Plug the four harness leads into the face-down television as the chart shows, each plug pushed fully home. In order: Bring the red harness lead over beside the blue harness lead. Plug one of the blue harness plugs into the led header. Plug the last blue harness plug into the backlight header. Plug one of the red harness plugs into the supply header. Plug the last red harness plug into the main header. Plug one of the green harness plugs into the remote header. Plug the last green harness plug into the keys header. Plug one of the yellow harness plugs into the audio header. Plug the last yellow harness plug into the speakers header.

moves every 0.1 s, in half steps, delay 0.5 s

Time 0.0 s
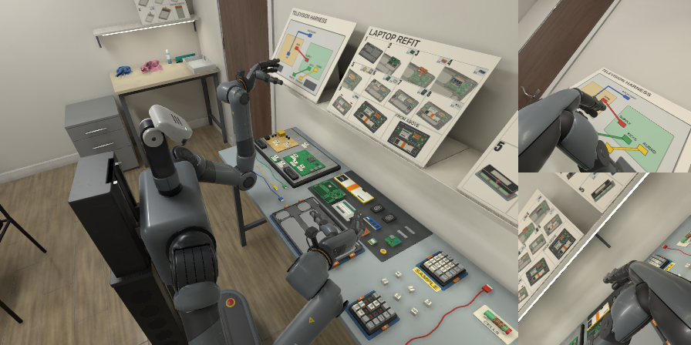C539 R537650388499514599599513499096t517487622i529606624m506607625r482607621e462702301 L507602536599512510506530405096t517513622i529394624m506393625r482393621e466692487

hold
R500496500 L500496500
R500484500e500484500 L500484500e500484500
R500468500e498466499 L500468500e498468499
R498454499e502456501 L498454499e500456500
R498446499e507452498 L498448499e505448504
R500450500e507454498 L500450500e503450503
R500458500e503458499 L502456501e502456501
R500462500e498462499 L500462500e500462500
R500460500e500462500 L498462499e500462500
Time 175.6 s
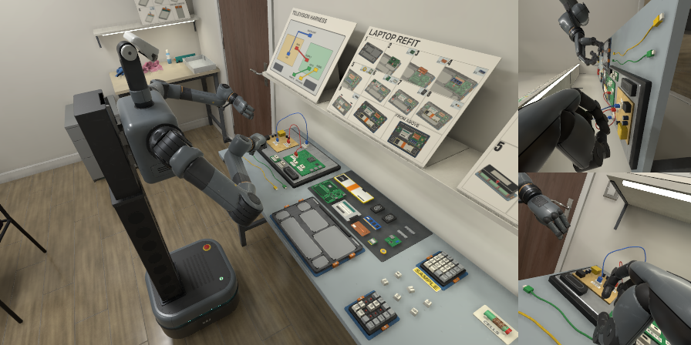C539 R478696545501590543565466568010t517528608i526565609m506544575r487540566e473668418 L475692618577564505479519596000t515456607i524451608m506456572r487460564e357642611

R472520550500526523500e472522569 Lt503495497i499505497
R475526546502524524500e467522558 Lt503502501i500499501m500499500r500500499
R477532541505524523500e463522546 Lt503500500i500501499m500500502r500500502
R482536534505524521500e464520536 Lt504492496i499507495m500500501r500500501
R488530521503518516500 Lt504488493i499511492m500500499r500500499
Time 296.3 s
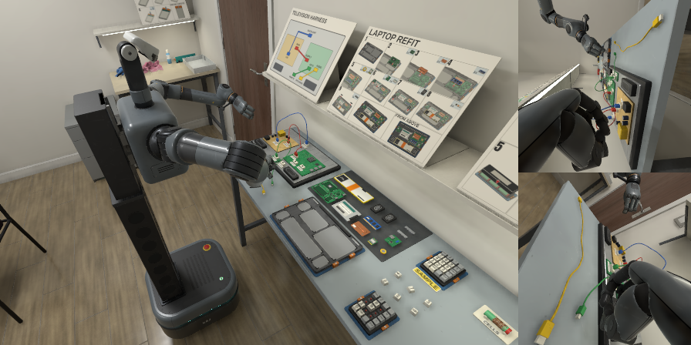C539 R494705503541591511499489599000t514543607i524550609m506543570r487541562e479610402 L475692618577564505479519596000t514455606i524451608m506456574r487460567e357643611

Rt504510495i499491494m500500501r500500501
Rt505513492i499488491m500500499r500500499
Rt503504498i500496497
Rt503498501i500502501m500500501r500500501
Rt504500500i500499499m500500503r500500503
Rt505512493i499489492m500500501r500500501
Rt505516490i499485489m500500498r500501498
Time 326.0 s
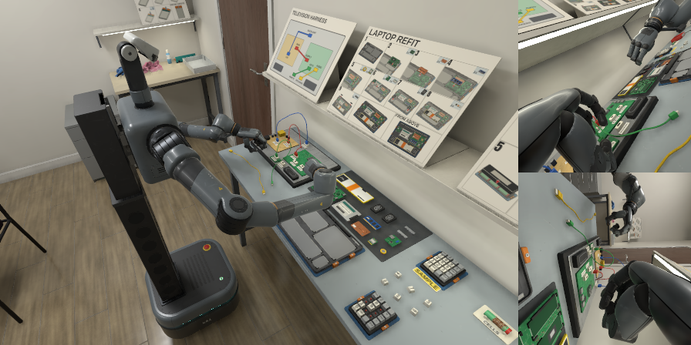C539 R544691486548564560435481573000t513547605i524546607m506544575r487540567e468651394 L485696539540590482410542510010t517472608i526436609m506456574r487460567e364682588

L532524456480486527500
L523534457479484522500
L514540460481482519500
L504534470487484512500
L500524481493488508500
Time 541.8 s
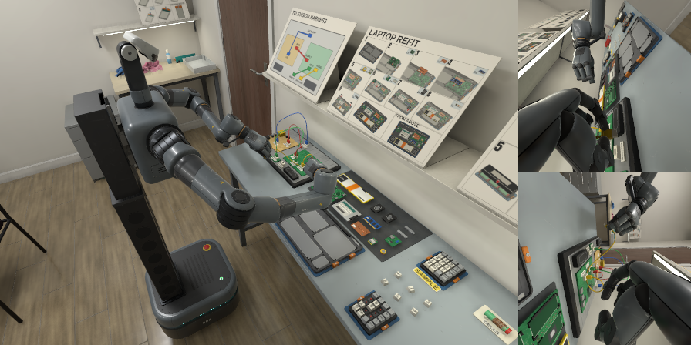C539 R544692486548564560435481573005t517531607i525562609m506544575r487540567e470644393 L492694526549585519431524569002t517467607i525444609m506455563r486457556e395653603

L535528510519510475500t504480490i499518487
L519528507513508481500t504478488i498520485
L509522505508504488500t504480489i499518486
Lt503484492i499515490m500500499
L500502500t502489495i499512493r500500499
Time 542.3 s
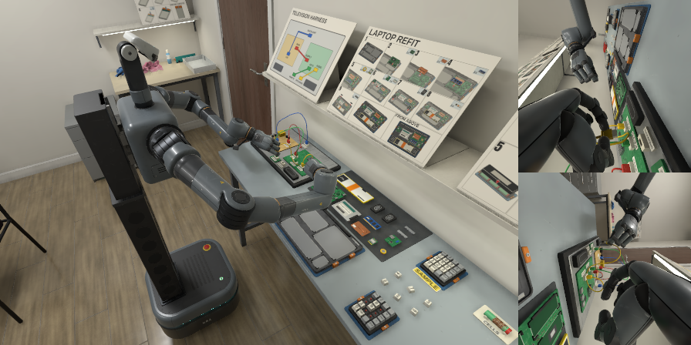C539 R544692486548564560435481573005t517531607i525562609m506544575r487540567e470644393 L506694532571566527447523582001t517467607i525444609m506455563r486457556e396657601

Lt502490496i499510494
Lt502490495
L500500500r500500501
L500502500501500496500
L500504500503498492500
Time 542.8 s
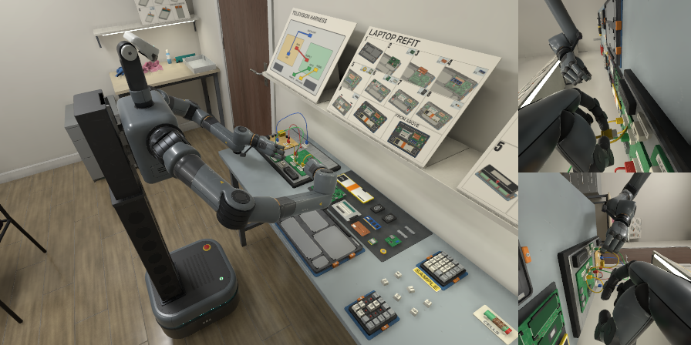C539 R544692486548564560435481573005t517531607i525562609m506544575r487540567e470644393 L512699534581551530455520587001t517467608i525444609m506455563r486457556e394666596

L498506499503496486500
L498508499504496482500
L498508499505496485500t502489495i499511493m500500501
L500506500503498491500t502490495i499510493
L500504500502500494500
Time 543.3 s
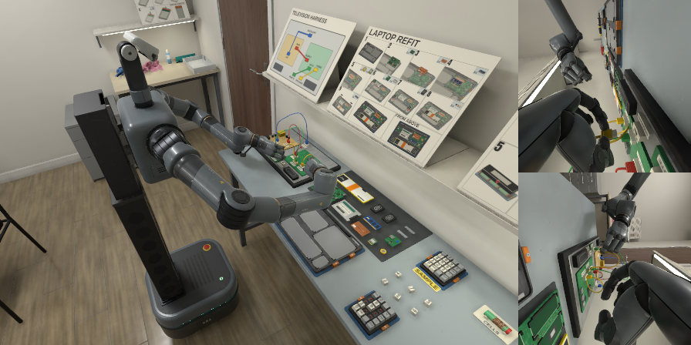C539 R544692486548564560435481573005t517531607i525562609m506544575r487540567e470644393 L512699534581550530456521587001t516467607i525444609m506455563r486457556e394667595

hold
Li499510494
hold
L500500500498498499500
L501506498498496495500
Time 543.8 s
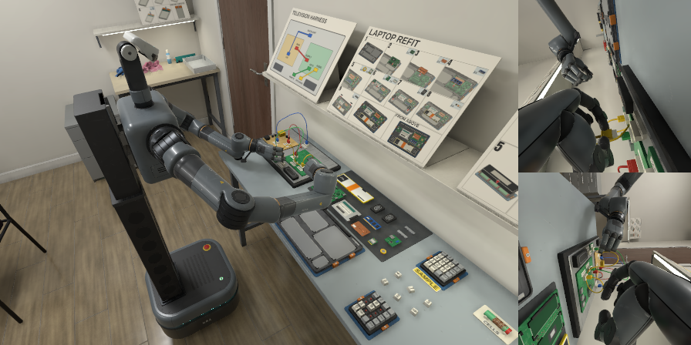C539 R544692486548564560435481573005t517531607i525562609m506544575r487540567e470644393 L512701533586539534455523587001t516467607i525444609m506455563r486457556e388678588

L500514500496494492500
L497518501498496495500
L497518501499498497500
L500516500
L500514500
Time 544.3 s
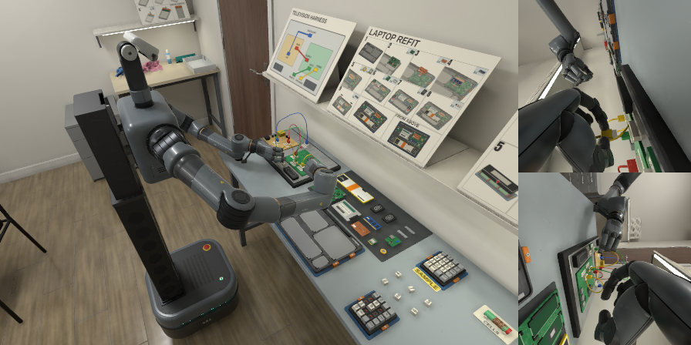C539 R544692486548564560435481573005t517531607i525562609m506544575r487540567e470644393 L512701534586537534455524586001t516467607i525444609m506455563r486457556e387679587

L500512500
L500510500
L500508500
L499508502t504488494i499512492
Lt505486493i499514490
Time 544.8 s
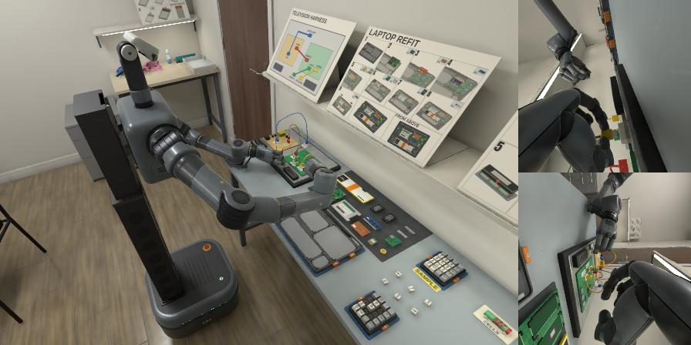C539 R544692486548564560435481573005t517531607i525562609m506544575r487540567e470644393 L512705534586535536454527584001t516467607i525444609m506455563r486457556e382687579

L500506500t505484492i499516489
Lt506482491i499517488
Lt506480489i499519486
L500506500500500500500t506479488i498520485
L500510500e498504495
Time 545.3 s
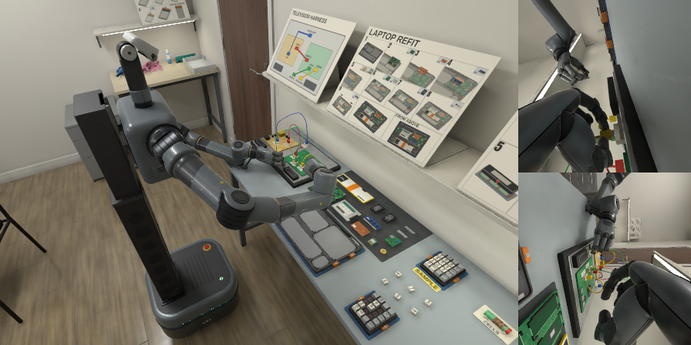C539 R544692486548564560435481573005t517531607i525562609m506544575r487540567e470644393 L512707534587535536454527584001t515467607i525444609m506455563r486457556e381689576

L500516500
L502520501
L500522500
L499518502
L506506496473502503500
R504502508 L504504506
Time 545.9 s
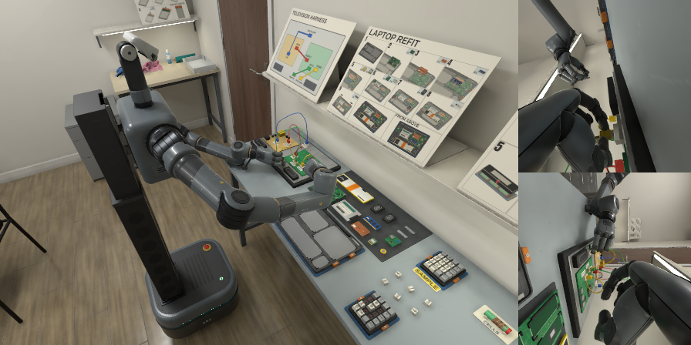C539 R544692486548564560435481573005t517531607i525562609m506544575r487540567e470644393 L511707534587534536454527584001t515467607i525444609m506455563r486457556e381689575

hold
L503502503468498501500
L503498503
L503496499
R504502499 L501494498
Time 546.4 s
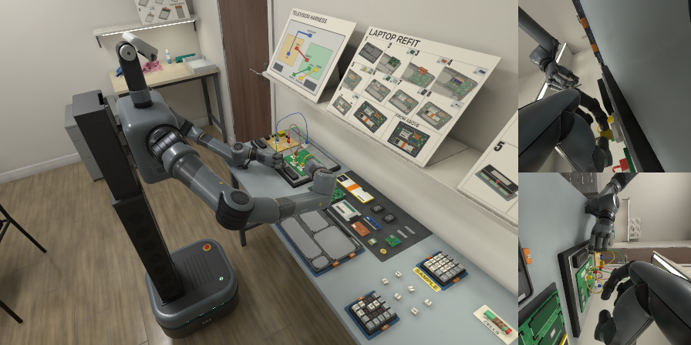C539 R544691486548564560435481573005t517531607i525562609m506544575r487540567e470644393 L512707533587526542454511588001t515467607i525444609m506455563r486457556e386683582

R503502499 Lt504489495i499511493
Lt499500500i500501500
Lt499501500i500499500
L503496499t499502500i500498500
Lt500502500i500497500
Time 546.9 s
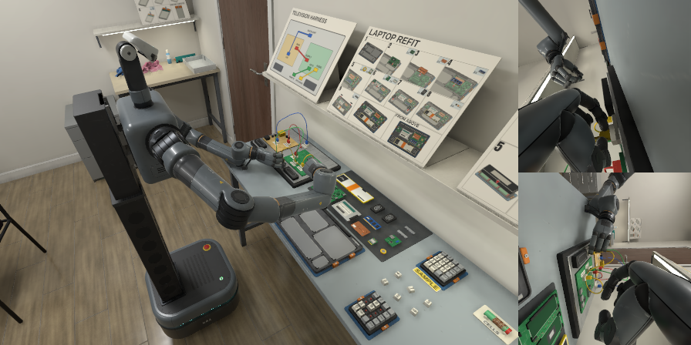C539 R544691487548564560435481573005t517531607i525562609m506544575r487540567e470644393 L512708534586534538453522586000t513466607i525444609m506455563r486457556e383686579

Lt500502500i500497500
Lt500503499i500497500
hold
L500498500t500501500
L500494500t502498501i500499500m500501505r500502504
